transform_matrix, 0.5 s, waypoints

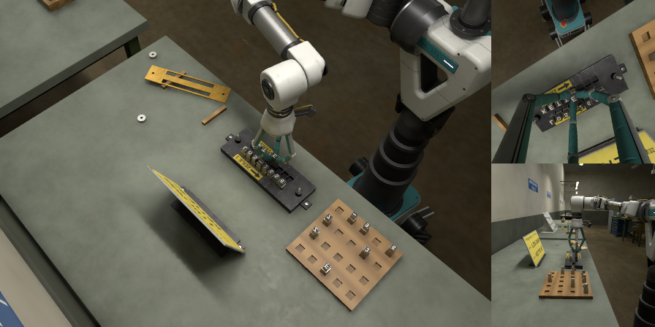R 452 -106 67, 0 0 -100, 77 64 0, 12, tips 0 -12 199, 11 6 199, -11 6 200. Base. Camera 878 383 1090, -29 -43 -85, -83 56 0
matrix: -0.638 0.770 -0.005 0.452 0.770 0.638 -0.002 -0.106 0.002 -0.005 -1.000 0.067; gripper: 0.012; thumb: 0.000 -0.012 0.199; index: 0.011 0.006 0.199; middle: -0.011 0.006 0.200
base: 0.000 0.000 0.000

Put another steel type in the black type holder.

matrix: -0.638 0.770 -0.003 0.452 0.770 0.638 -0.001 -0.106 0.001 -0.003 -1.000 0.051; gripper: 0.000; thumb: 0.000 -0.006 0.197; index: 0.003 0.002 0.196; middle: -0.002 0.001 0.196
